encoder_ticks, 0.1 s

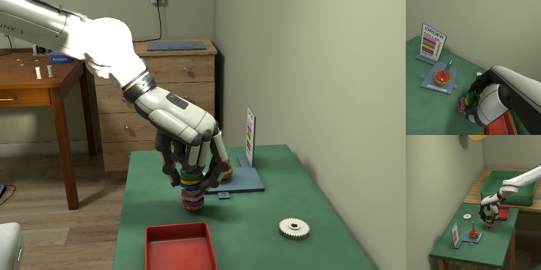R joints -9 -12 126 -47 45 47, 546 11 74, 2 -1 -100, 89 -45 2, 39, tips 21 35 176, 34 96 178, 9 95 178, -15 60 80, -31 59 72. Torso joints 321. Base. Camera 393 -658 454, 24 89 -39, 97 -26 -1
1948,1913,3485,1511,2555,2587,39,21,35,176,34,96,178,9,95,178,-15,60,80,-31,59,72,321,0,0,2048

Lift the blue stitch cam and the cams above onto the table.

1947,1920,3492,1502,2544,2605,24,22,44,174,33,91,177,9,90,176,-15,60,79,-30,59,72,321,0,0,2048
